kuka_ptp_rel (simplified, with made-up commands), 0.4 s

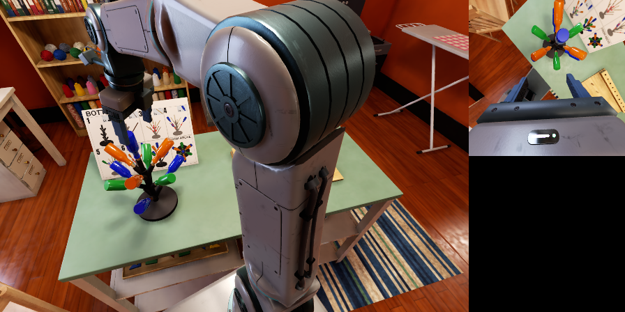R joints 3 3 16 100 5 69 -31, 468 115 447, 13 12 -98, 68 -73 0, 80. Torso joints 554. Base. Head -28 46. Camera -22 112 788, 62 -33 -71, -47 -88 0

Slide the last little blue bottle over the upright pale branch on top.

END
